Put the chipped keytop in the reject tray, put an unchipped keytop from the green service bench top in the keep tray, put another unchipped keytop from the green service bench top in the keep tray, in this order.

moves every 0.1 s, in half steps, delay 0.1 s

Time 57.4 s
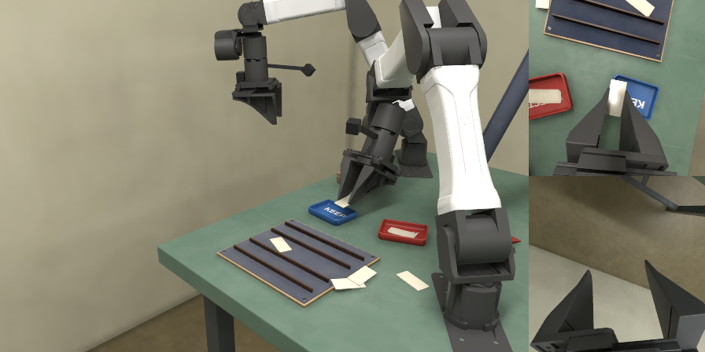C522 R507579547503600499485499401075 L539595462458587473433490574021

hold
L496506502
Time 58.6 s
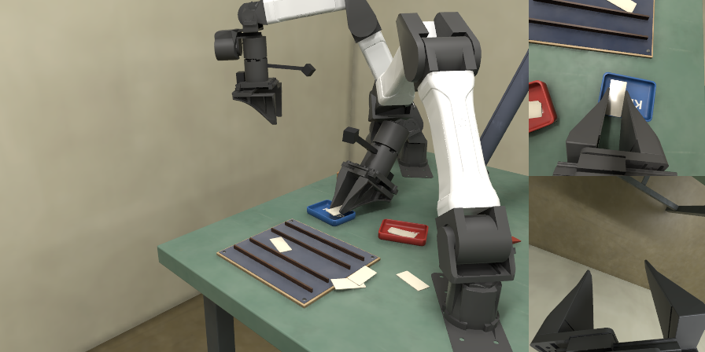C522 R507579547503600499485499401075 L537600464448581471440490579021

hold
hold
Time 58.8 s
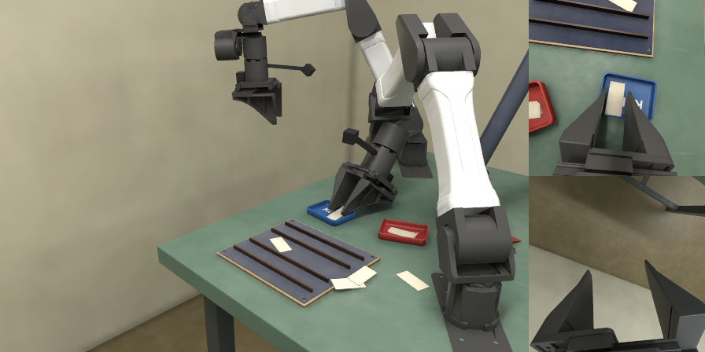C522 R507579546503600499485499401075 L537601464448581472440490579029

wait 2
L502514502512498484500
L502510502520500474500
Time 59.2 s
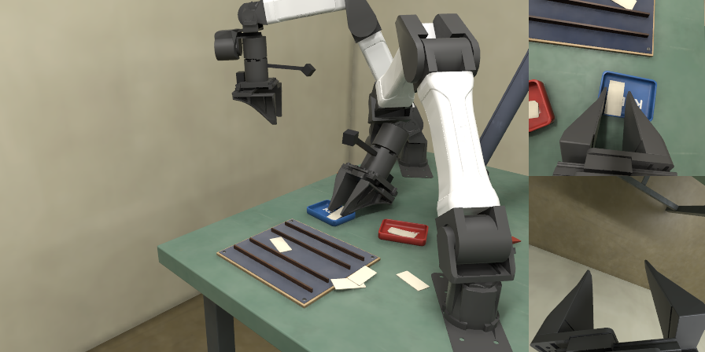C522 R507579547503600499485499401075 L537601464448581472440490579029

L502510504524502468500
L504510506520504472500
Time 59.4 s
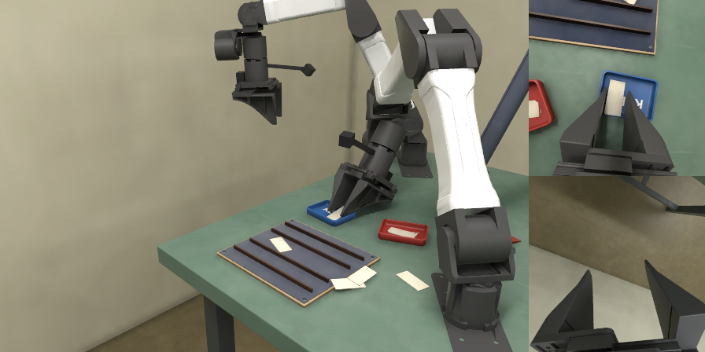C522 R507579547503600499485499401075 L537601464454586477439489579029

L504508506516502480500
hold
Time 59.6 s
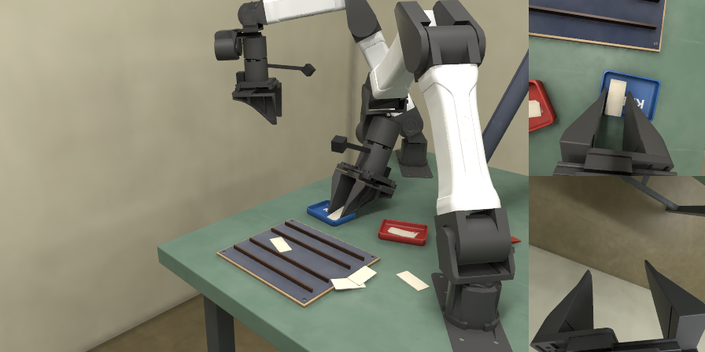C522 R507579546503600499485499401075 L537601464462591483439489579029

L506506504
hold
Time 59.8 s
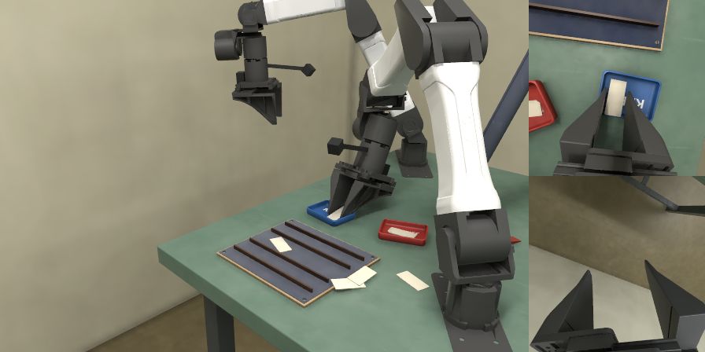C522 R507579546503600499485499401075 L537601465465592485439489579029

L504506504502500496489
L504506504
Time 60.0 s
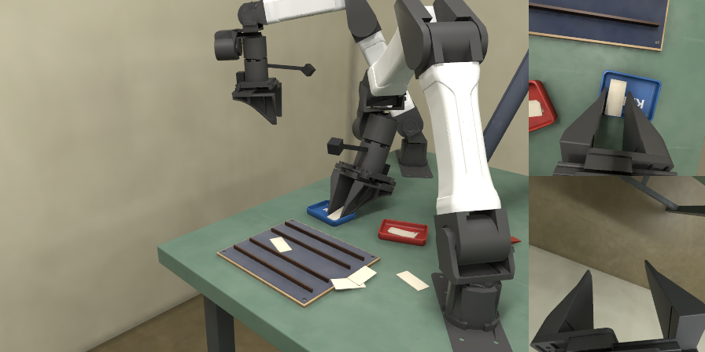C522 R507579547503600499485499401075 L537601464464592485439489579029

hold
hold
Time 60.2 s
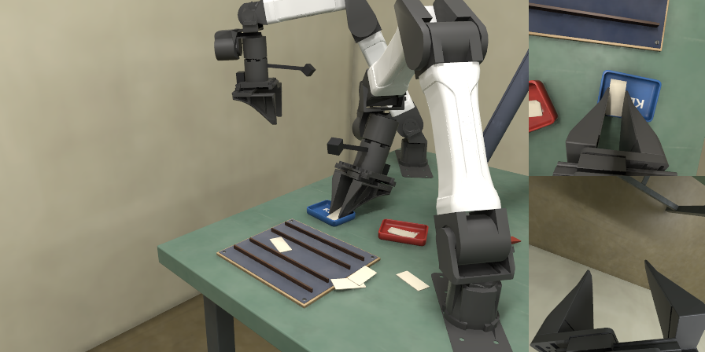C522 R507579547503600499485499401075 L537601464464592485439489579021

hold
L506506504504500496495
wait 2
L502502500498500500500
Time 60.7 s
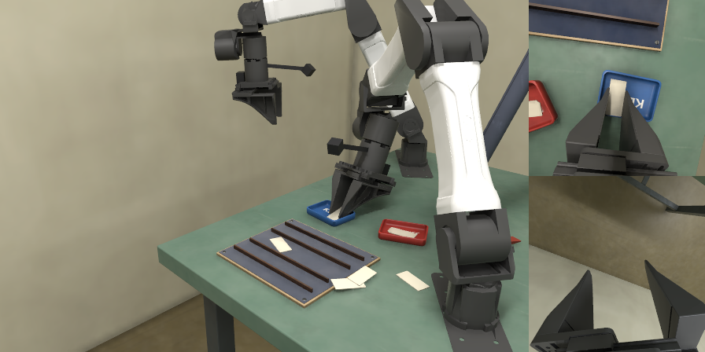C522 R507579547503600499485499401075 L537601465464592486439489579021

L500498500496500504500
L496500498492498512500
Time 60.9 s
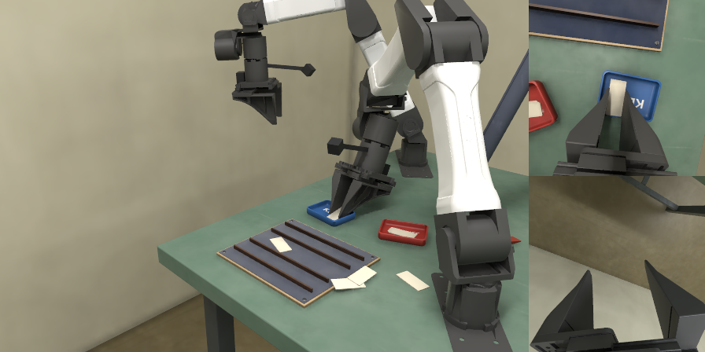C522 R507579547503600499485499401075 L537601464464592485440489579021

L496502500488498518500
L500504500490500514500
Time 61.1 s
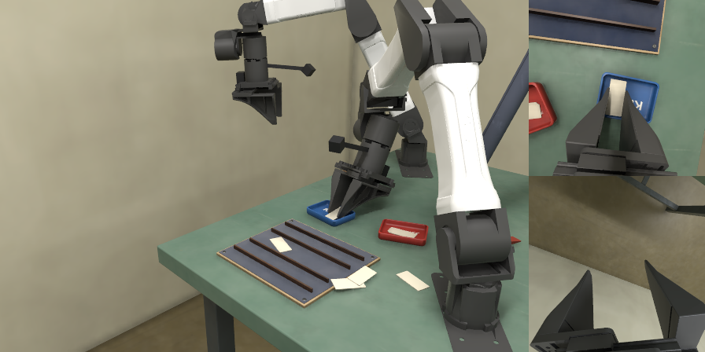C522 R507579547503600499485499401075 L536601464460590482439489579021

L500504500
hold
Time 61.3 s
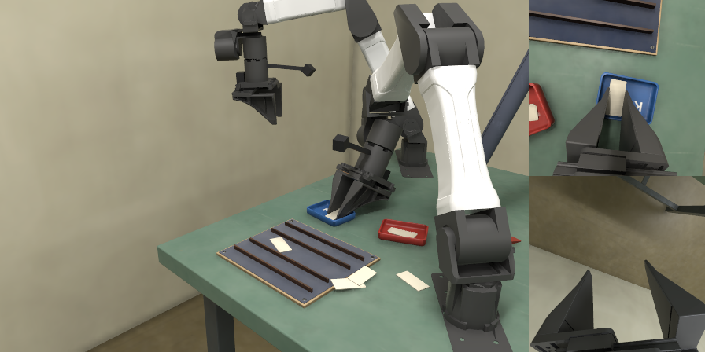C522 R507579546503600499485499401075 L536601464456587479440489579021

L500502500
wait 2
L500502500500500500510
L500502500500500500508
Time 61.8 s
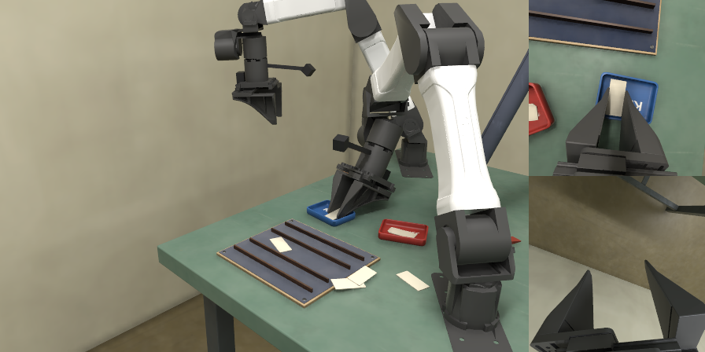C522 R507579547503600499485499401075 L536601464456587479440489579021

hold
hold
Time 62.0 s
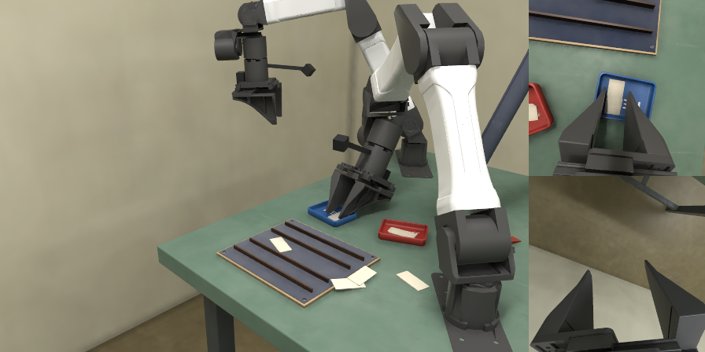C522 R507579547503600499485499401075 L536601464456587479440488579029

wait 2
L500474500
L502448494
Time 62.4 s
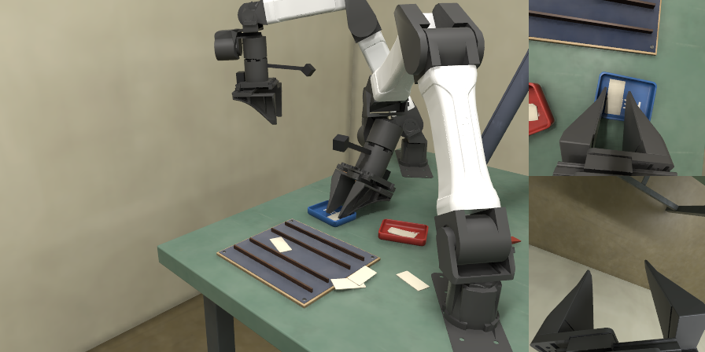C522 R507579547503600499485499401075 L536601464456587479440489579029

L508444464502498500500
L512458426506496500500
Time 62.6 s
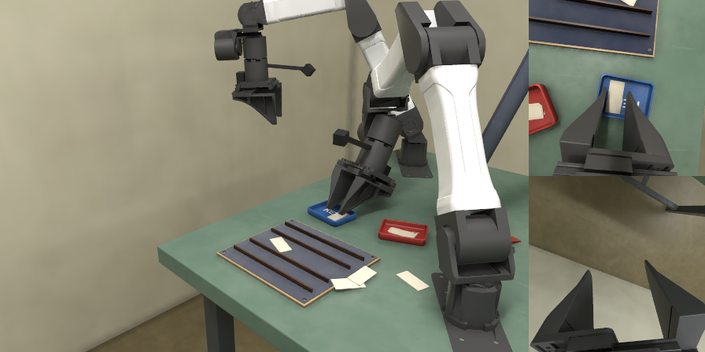C522 R507579547503600499485499401075 L536597464456587479440489579029

L515478400508494498500
L517492390510492498500
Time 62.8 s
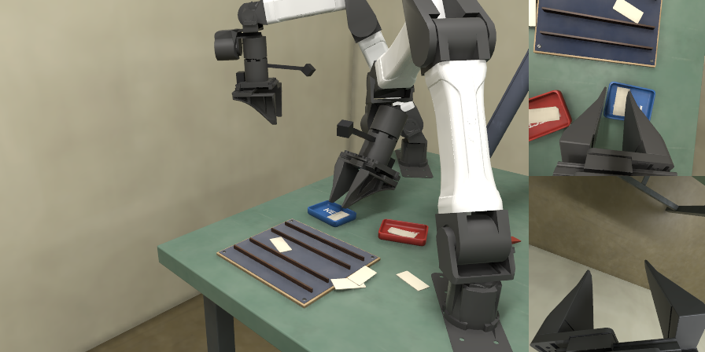C522 R507579547503600499485499401075 L537593457456587480439488578029

L517500386512488498500
L515506384514488498500
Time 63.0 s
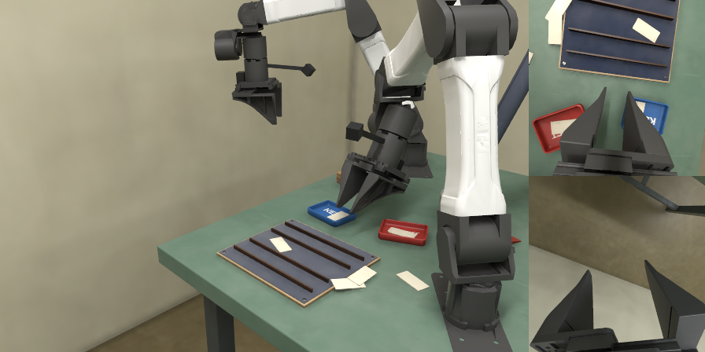C522 R507579547503600499485499401075 L539592446457588481437486576029

L513514384514490496500
L509522392512490496500
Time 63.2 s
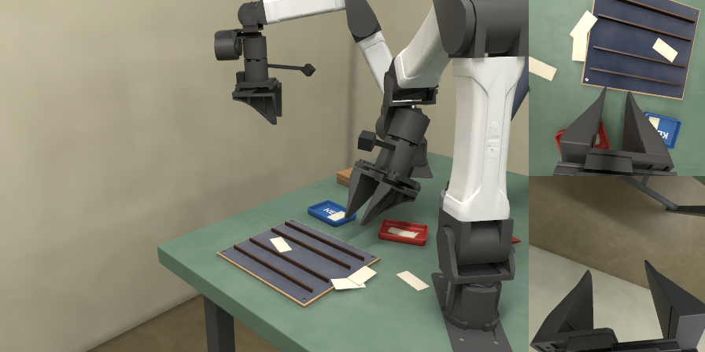C522 R507579546503600499485499401075 L541592435458589483434483573029

L501528416510492496500
L498528446508494498500
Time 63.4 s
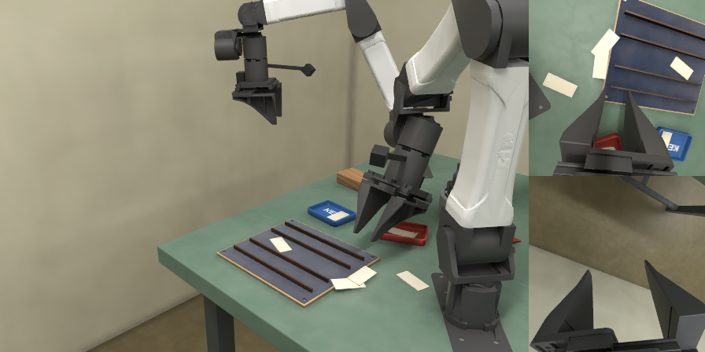C522 R507579547503600499485499401075 L542593424460590485431481570029

L498520474
L498510490
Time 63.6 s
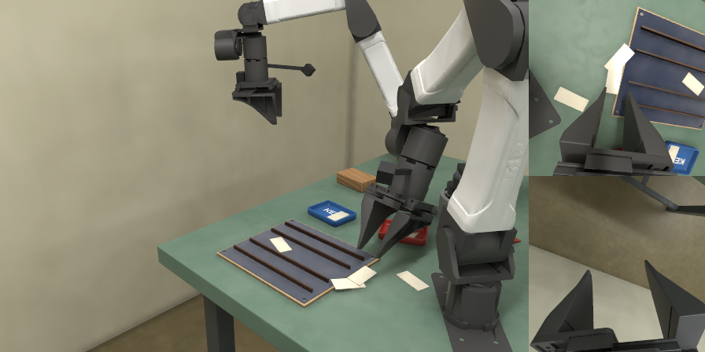C522 R507579546503600499485499401075 L542596418461591487429479567029

hold
hold
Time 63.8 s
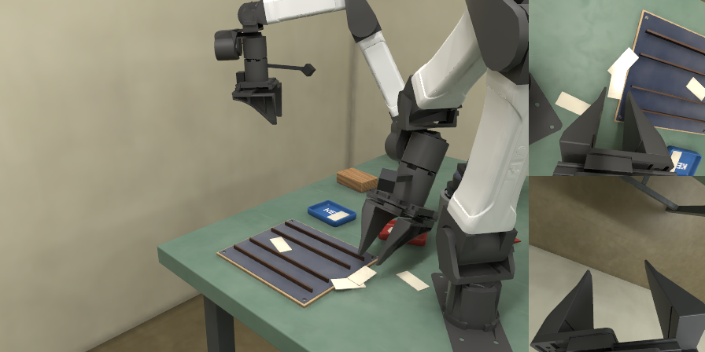C522 R507579547503600499485499401075 L542597416461591487429479567029

L498504496512504496500
L496504492524506492500
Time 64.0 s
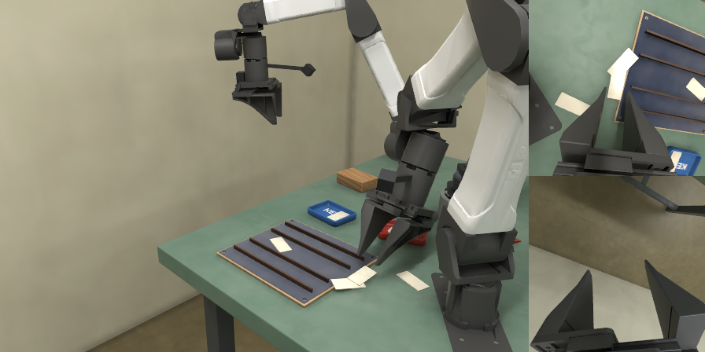C522 R507579546503600499485499401075 L542597416461591487429479567029

L492506490530506488500
L492512494528508488500
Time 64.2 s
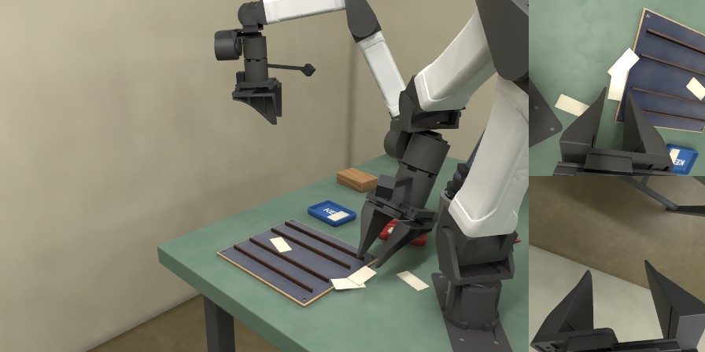C522 R507579547503600499485499401075 L541597415462592495430475566029

L492522496518506490500
L492528500
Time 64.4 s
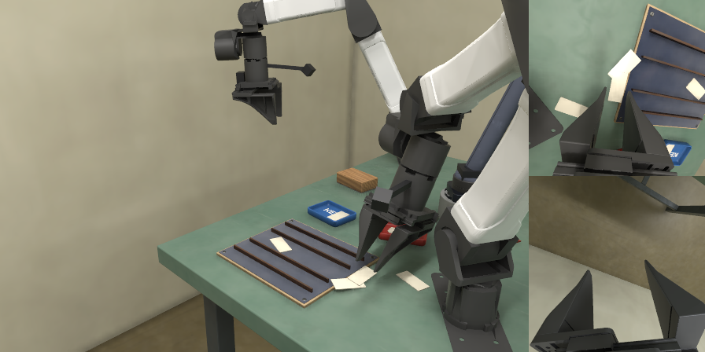C522 R507579546503600499485499401075 L540598414465594505430471565029

L494524504
L498516504
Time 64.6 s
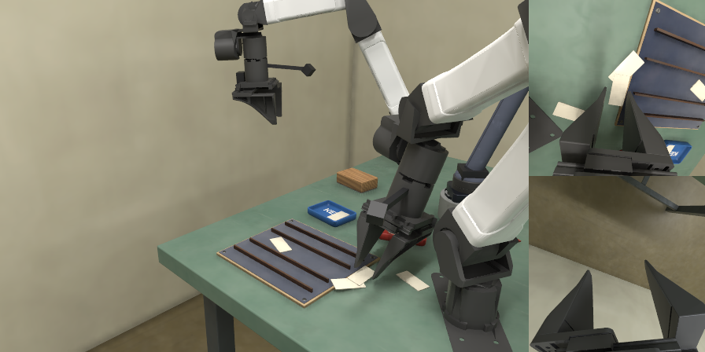C522 R507579546503600499485499401075 L539600414467594508430470565029

L500510502
hold
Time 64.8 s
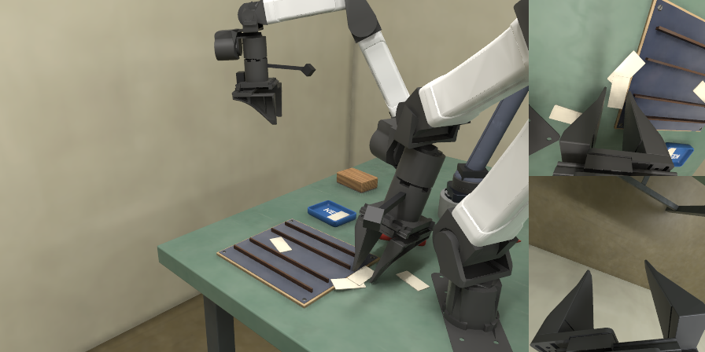C522 R507579547503600499485499401075 L539601414467594508430470565029

hold
L500510502500500500497
hold
